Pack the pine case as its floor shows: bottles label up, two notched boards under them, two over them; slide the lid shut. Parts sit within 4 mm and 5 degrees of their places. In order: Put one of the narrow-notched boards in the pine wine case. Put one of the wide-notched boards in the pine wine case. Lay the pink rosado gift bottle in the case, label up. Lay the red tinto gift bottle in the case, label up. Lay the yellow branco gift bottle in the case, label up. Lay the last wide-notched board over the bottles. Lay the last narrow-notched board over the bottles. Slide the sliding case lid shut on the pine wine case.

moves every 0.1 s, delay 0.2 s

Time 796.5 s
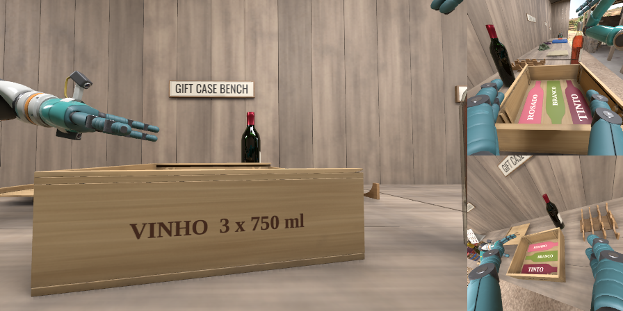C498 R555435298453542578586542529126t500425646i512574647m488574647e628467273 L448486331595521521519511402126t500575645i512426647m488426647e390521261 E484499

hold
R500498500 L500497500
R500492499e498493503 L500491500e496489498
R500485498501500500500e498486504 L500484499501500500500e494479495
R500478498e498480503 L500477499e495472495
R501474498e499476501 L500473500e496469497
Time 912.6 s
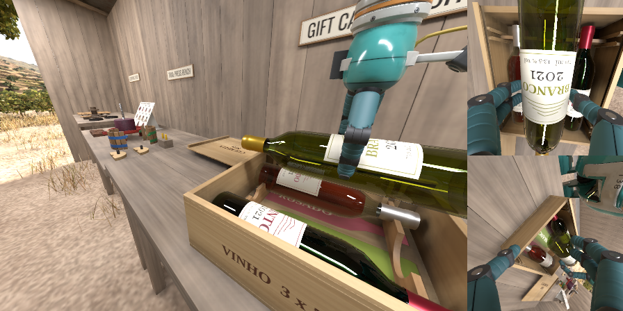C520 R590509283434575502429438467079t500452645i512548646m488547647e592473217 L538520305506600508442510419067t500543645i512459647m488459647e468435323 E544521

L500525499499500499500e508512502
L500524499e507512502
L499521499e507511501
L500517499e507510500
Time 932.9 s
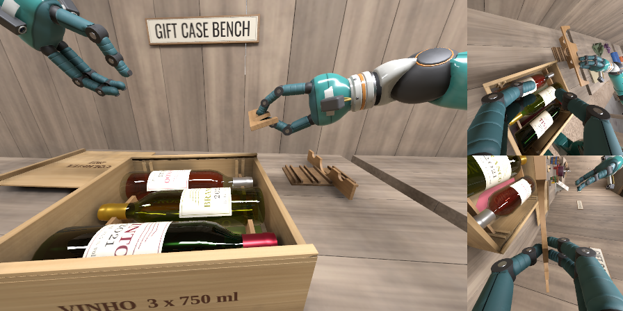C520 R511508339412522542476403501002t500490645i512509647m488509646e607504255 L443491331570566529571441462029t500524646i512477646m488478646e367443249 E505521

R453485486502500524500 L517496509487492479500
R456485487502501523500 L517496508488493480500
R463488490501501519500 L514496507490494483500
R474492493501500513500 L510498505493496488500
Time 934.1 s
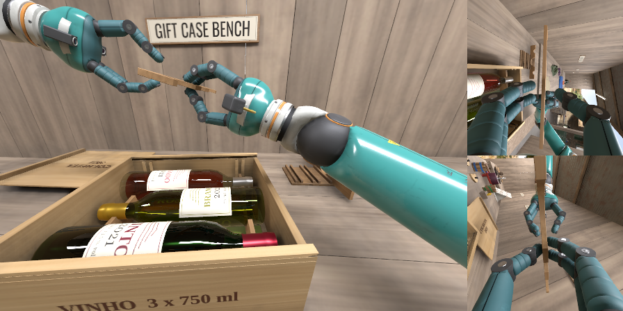C520 R478496330415468543534406497002t500490645i512509647m488509646e573537250 L456487337591532527535406497029t500524646i512477646m488478646e369452257 E505521

L512507504499500497500t500492498i500505499m500505499
L518511506499500496500t500498500i500501500m500501500e508506514
L521511507499500496500t500492497i500506498m500506498e510507516
L521509506t500501501i500501501m500500501
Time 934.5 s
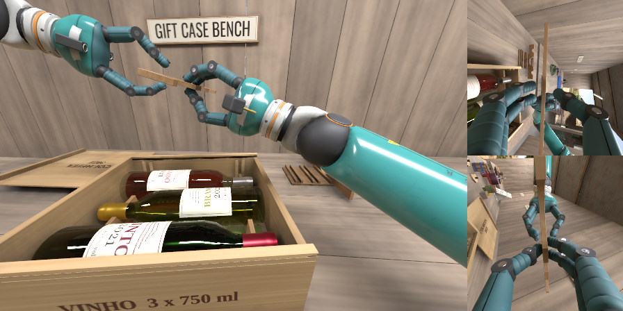C520 R478496330415468543534406497002t500490645i512509647m488509646e573537250 L459489338592530527532405498023t500520645i512479646m488480646e370454259 E505521

L518505505t500496499i500503499m500503499
L513504503t500504502i500499501m500499501
L507503502t500503501
L503501501
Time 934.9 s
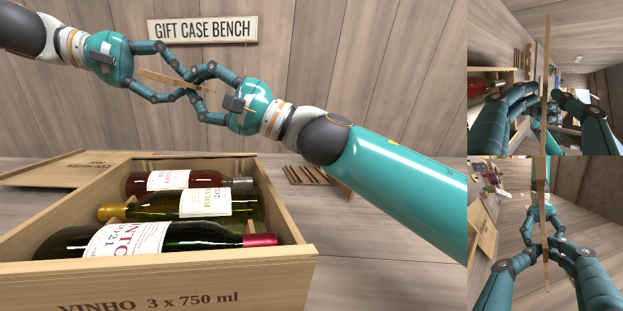C520 R478496330415468542534406497002t500490645i512509647m488509646e573537250 L468492341593527526529404498018t500517644i512482646m488482646e374456265 E505521

hold
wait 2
Lt500495500i500505500m500505500
L500501500
L501501500t500495500i500505500m500505500
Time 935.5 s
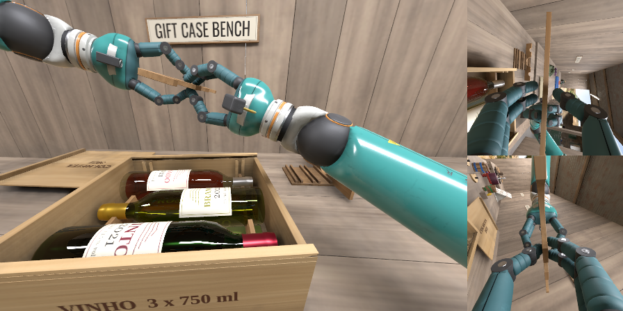C520 R478496330415468542534406497002t500490645i512509647m488509646e573537250 L469493341592527526529404498022t500520645i512481647m488481646e375457266 E505521

L501500500t500495500i500505500m500505500
Lt500495500i500505500m500505500
Lt500495500i500505500m500505500
Lt500495500i500505500m500505500
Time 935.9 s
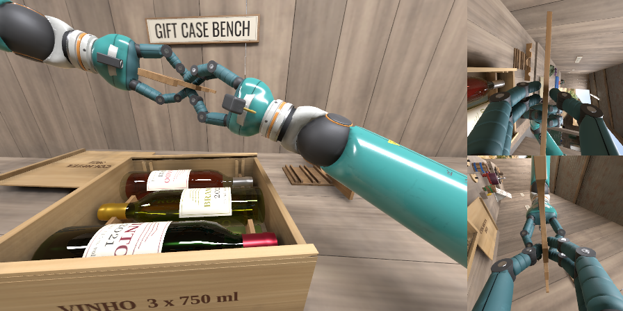C520 R478496330415468542534406497002t500490645i512509647m488509646e573537250 L470493341592527526529404498011t500514645i512486647m488486647e375457266 E505521

Lt500497499i500502499m500502499
Lt500490495i500507496m500507496
Lt500484491i500512494m500512494
Lt500483491i500514494m500514494
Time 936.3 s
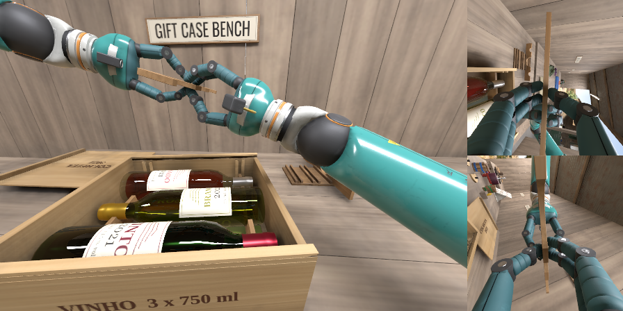C520 R478496330415468542534406497002t500490645i512509647m488509646e573537250 L469493341592527526529404498005t500511646i512489647m488490647e375457266 E505521

hold
L501500500
hold
hold
hold
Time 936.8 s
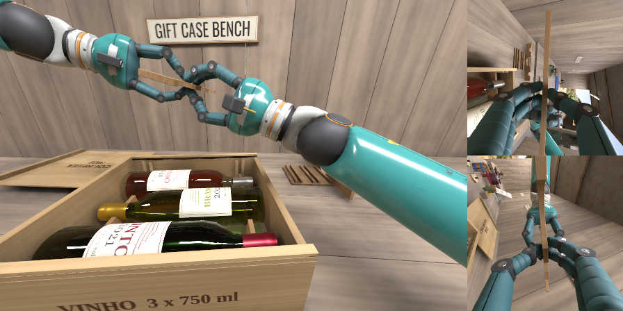C520 R478496330415468542534406497002t500490645i512509647m488509646e573537250 L470493341592527527529404498002t500510645i512490646m488490646e375457266 E505521

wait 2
Rt500509496i500493497m500493497
R501501499t500499500i500499500m500499500
Rt500498500i500501500m500501500
R502501499t500498500i500503500m500503500
R505501498t500497500i500504500m500504500 L499500500
R510503495t500493500i500509500m500508500
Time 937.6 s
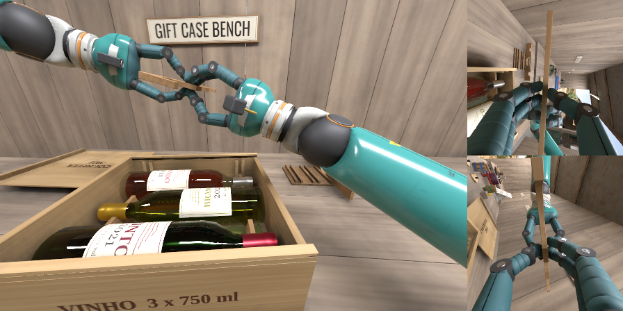C520 R478496330415468543534406497006t500487645i512510647m488511647e573537250 L470493341592528526529404498002t500510645i512490646m488490646e375457266 E505521

R518504492t500493500 L498502498499500503500
R527502490m500505500e517506484 L495504495499500507500
R537492490e525500485 L490507490499500513500
R544481491t500499500 L486511486499500518500
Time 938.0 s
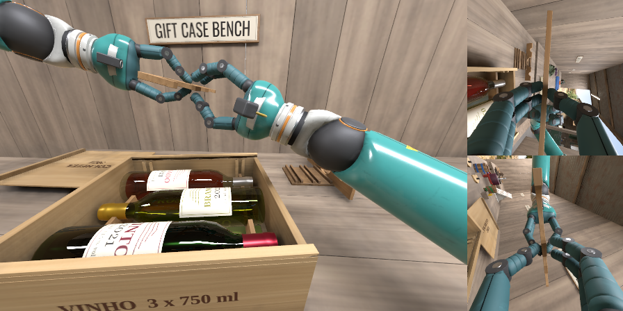C520 R483497328415468542534406497019t500481645i512517647m488517647e577538247 L469494341592529526531405499002t500510645i512490646m488490646e375456266 E505521

R548471494 L484511485499499521500
R547470496 L483515484497499524500
R536474497 L482515483497499524500
R523483498 L482515483498500524500
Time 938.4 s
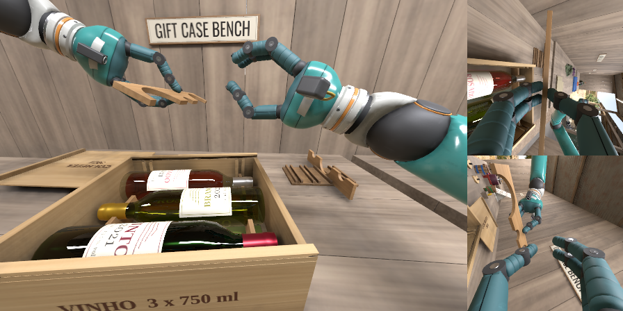C520 R501490324415468543534406497023t500479645i512520647m488519647e591535242 L464498336582551526553415500002t500510645i512490646m488490646e375446262 E505521

R510492499 L483515483498500524500e513473496
R503497500 L483515483498500524500e511479497
L483516484498499524500e512483500
L483515484498499524500e513486503
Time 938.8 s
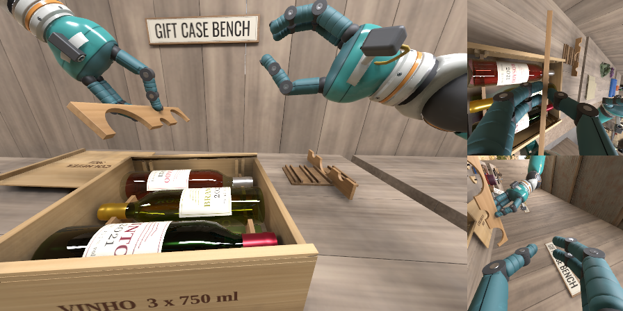C520 R512482323415468542534406497023t500479645i512520647m488519647e600529240 L455506328558577525579439503002t500510645i512490646m488490646e379432259 E505521

L485514484498500523500e512490505
R500501500 L485515485497499522500e510495507
L486512487498499520500e512496509
L487512488499500518500e512497509
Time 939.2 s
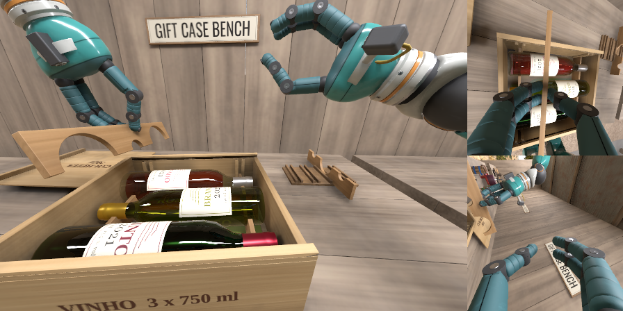C520 R513482323415468542534406497023t500479645i512520647m488519647e600529240 L447513321528593523595471505002t500510645i512490646m488490646e384426259 E505521

L490511490499500514500e509500509
Re498502500 L495505494499500509500e506501506
L497504497
L500498500
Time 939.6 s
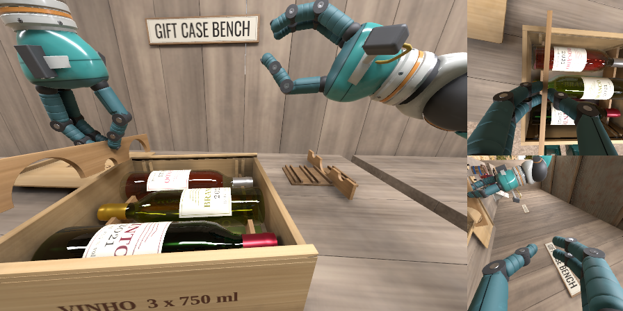C520 R513481323415468542534406496023t500479645i512520647m488519647e600529240 L441518316502598522600496506002t500510645i512490646m488490646e388425262 E505521

hold
hold
L500500500
hold
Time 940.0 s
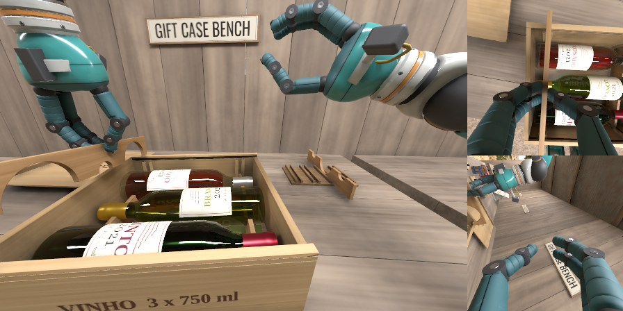C520 R513482323415468542534406497023t500479645i512520647m488519647e599530240 L440519315499598521600500507002t500510645i512490646m488490646e389426264 E505521

hold
L501504500501499501500
L502509500502498501500e500506505
L502513500e497512507
L501515500e495515507
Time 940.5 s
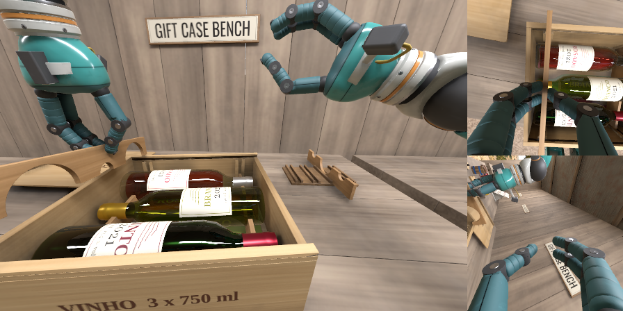C520 R513482323415468542534406497023t500479645i512520647m488519647e599530240 L441520315498598522600501508002t500510645i512490646m488490646e389426264 E505521

L500513501e496515507
L500506502e496509503
L500505502501500500500
L500505501502500500500
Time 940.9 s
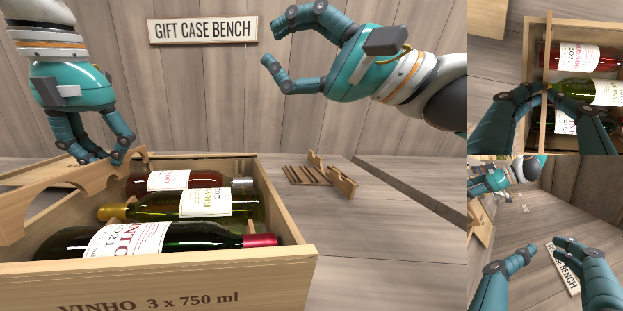C520 R513482323415468542534406497023t500479645i512520647m488519647e599530240 L441525316497597522600501509002t500510645i512490646m488490646e388432267 E505521

L500505500503500500500
L500506500503500500500
hold
hold
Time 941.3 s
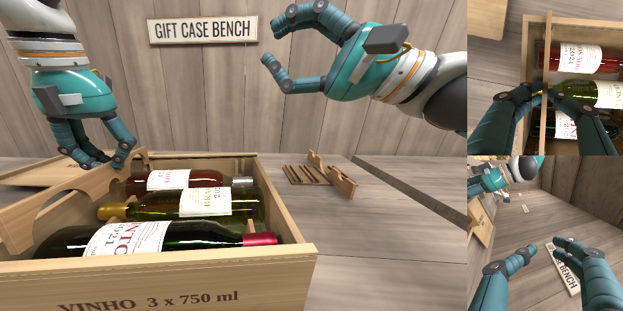C520 R513482323415468542534406497023t500479645i512520647m488519647e599530240 L441527316497597526600501509002t500510645i512490646m488490646e387433268 E505521

L500500501
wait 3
L500500502500501500500
hold
L499500502
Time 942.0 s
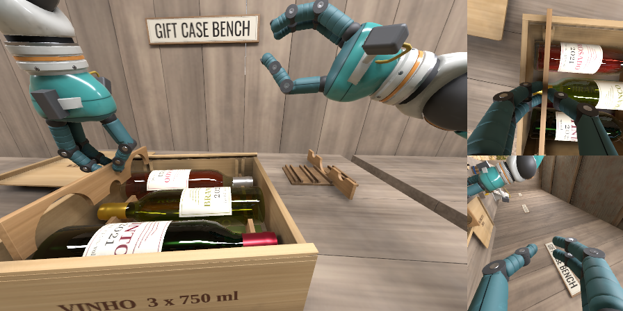C520 R513482323415468542534406497023t500479645i512520647m488519647e599530240 L441528316497596526600501508002t500510645i512490646m488490646e387433268 E505521

L499502502502500500500
L500504502503500500500
L500507501505500500500
L500509501506500500500
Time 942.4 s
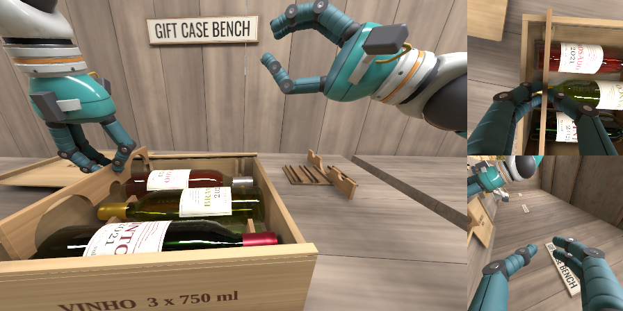C520 R513482323415468542534406497023t500479645i512520647m488519647e599530240 L441529316497596528600501508002t500510645i512490646m488490646e387433268 E505521

L500509501504501500500
L500508501502501500500m500514493
L500506502501500500500
hold
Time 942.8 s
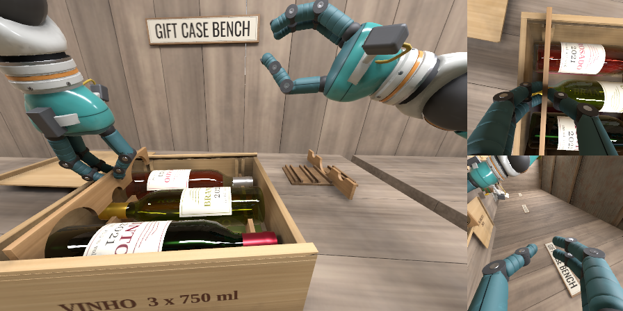C520 R513482323415468542534406497023t500479645i512520647m488519647e599530240 L441532315498594534600500507002t500510645i512490646m488490646e386435269 E505521

hold
hold
L500506504500499502500
L500512504500498505500
L500515504499497508500
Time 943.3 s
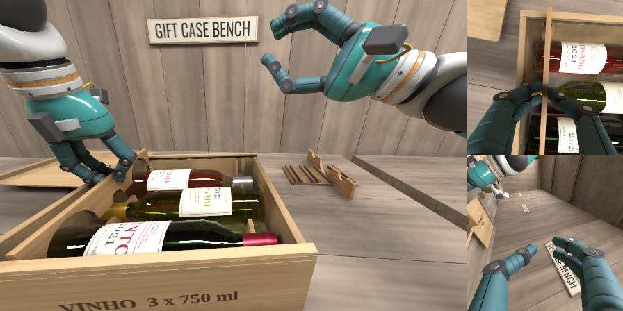C520 R513482323415468542534406497023t500479645i512520647m488519647e599530240 L441533315497594535600500507002t500510645i512490646m488490646e387436269 E505521

L501515504499496509500e527503520
L501512503500497507500e522501515
L499509502500499503500
hold
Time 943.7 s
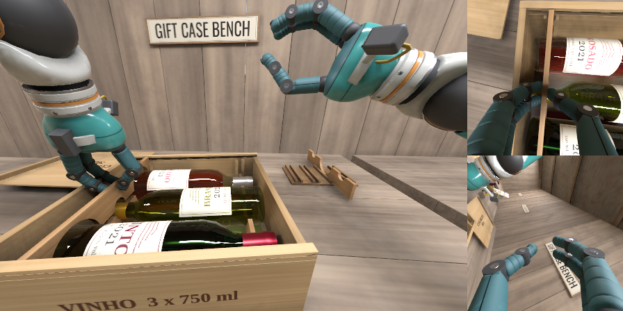C520 R513482323415468542534406497023t500479645i512520647m488519647e599530240 L441538315487593533599510511002t500509645i512490646m488490646e394437276 E505521

hold
hold
hold
L500500501
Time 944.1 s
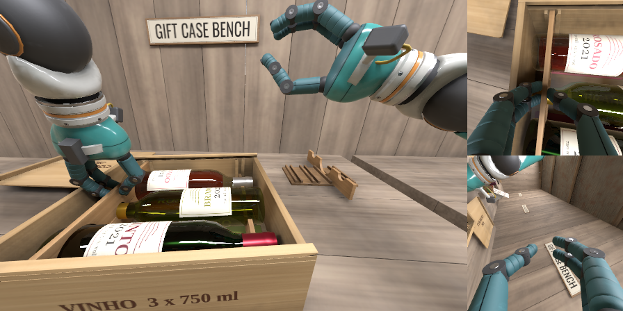C520 R513482323415468542534406497023t500479645i512520647m488519647e599530240 L441540315484593533599512512002t500509644i512490646m488490646e396438277 E505521

hold
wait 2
L500500500t500486493i500515493m500515493
hold
hold
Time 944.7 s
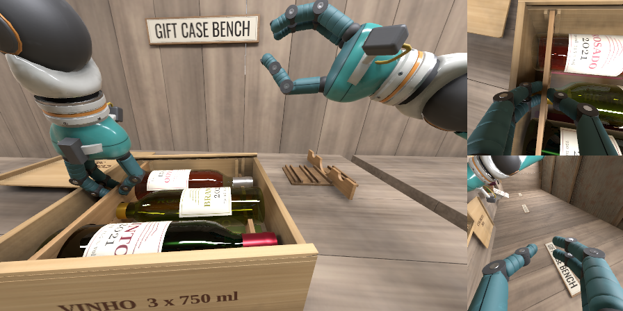C520 R513482323415468542534406497023t500479645i512520647m488519647e599530240 L441540315484593533599512512002t500509644i512490646m488490646e396437277 E505521

hold
R503503501497502501500t500498500i500502500m500502500 Lt500489496i500510496m500511496
R507507503493505502500 Lt500497499i500503499m500503499
R512512505488509504500m500502500 Lt500501500i500499500m500499500
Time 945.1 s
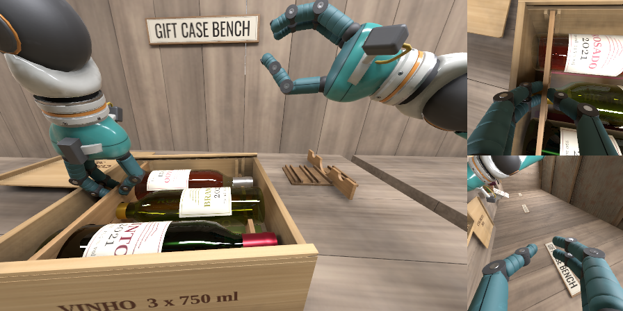C520 R513482323415468543534406497023t500479645i512520647m488520647e599530240 L441540315484593533599512512002t500510645i512490646m488490646e396437277 E505521

R516516507483512506500 Lt500502500i500498500m500498500
R519519508480514507500 Lt500503500i500497500m500497500
R520519508478515507500 Lt500504500i500496500m500496500
R522520509478516507500
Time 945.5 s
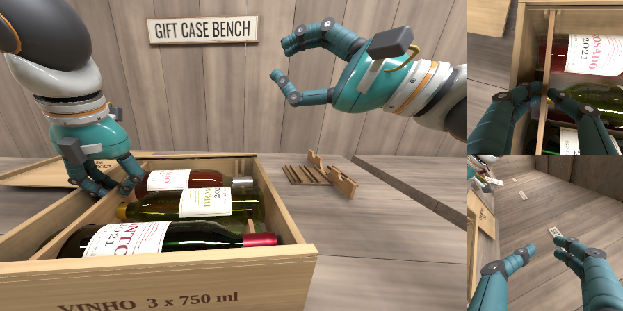C520 R519488326425473561541409510027t500477646i512521647m488522647e607525236 L441540315484593533598512512007t500512645i512488647m488488646e397437277 E505521

R523520510478516507500
R522521510477516507500
R521520510477516507500
R521520510478516506500 Lm500497500
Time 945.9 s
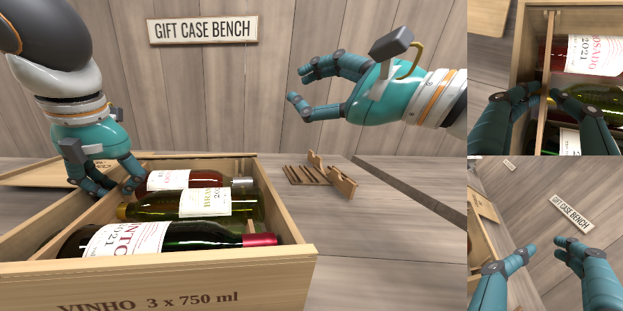C520 R528496330444489582556421527027t500477646i512521647m488522647e621503237 L441540315484593533598512512013t500516645i512485647m488486646e397437277 E505521

R521520510478516506500e500480511
R521520511478516507500e499481512 L499501501
R520519511478515507500 L499502502m500496501
R520519511477515507500 L499501502
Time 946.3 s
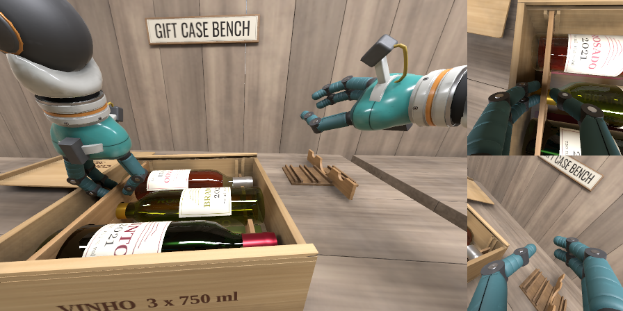C520 R538506335466514593571439535027t500477646i512522647m488522647e622493241 L441540315484593533598513512013t500516645i512485647m488486645e397437277 E505521

R521519511477516507500 L499500501
R521519511478516507500 L499497500m500496501
R520519511478515507500 L500492498m500495501
R520519511479515507500e492489515 L501484496
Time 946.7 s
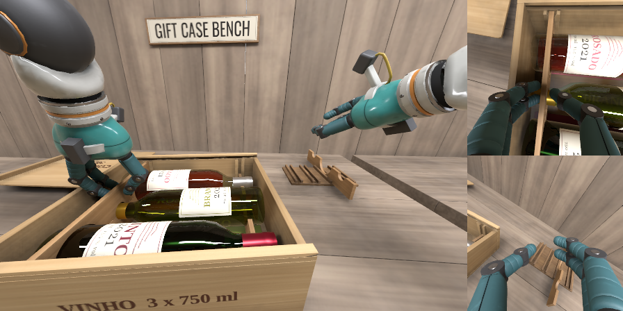C520 R548515339484542589585460534027t500477646i512522647m488522647e621487246 L441540316484593533598513512013t500516645i512485647m488486646e397437277 E505521

R520518511479515507500 L501477495
R520518511479515507500 L497469496t500501500i500499500m500500501
R519517512480514507500 L491462497m500502500e485480476
R519518511480514506500 L477461499t500501500
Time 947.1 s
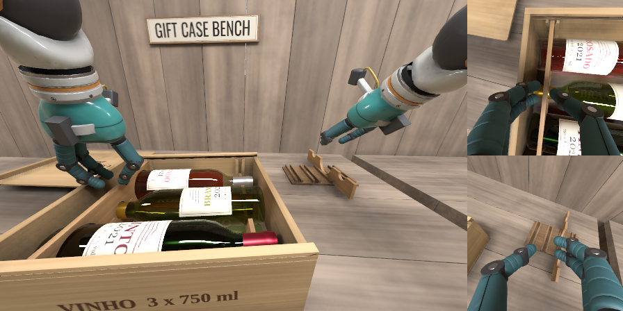C520 R558523344497567574595479523027t500477646i512522647m488522647e618483252 L442532314484593533598512512015t500516645i512485647m488481647e395434274 E505521

R520518510480514506500 L465461501t500501500e463496462
R519518510481513506500 L458466503e458509461
R517516510482512506500 L458469504
R513512508487510504500 L468477503
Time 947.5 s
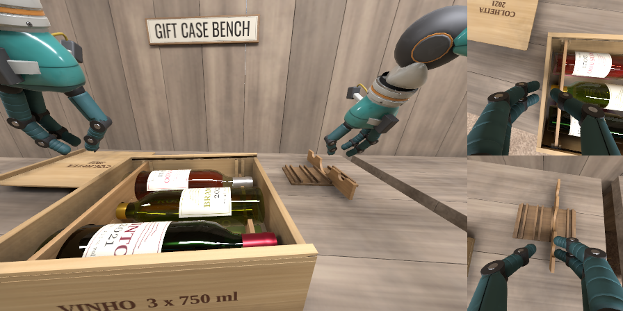C520 R567532348502586551600494506027t500477646i512522647m488522647e612482259 L430515314484593533599512512016t500517645i512484647m488483647e384429261 E505521

R509508505492506502500 L480485502
R505504502496503501500 L491493501
hold
L500500500
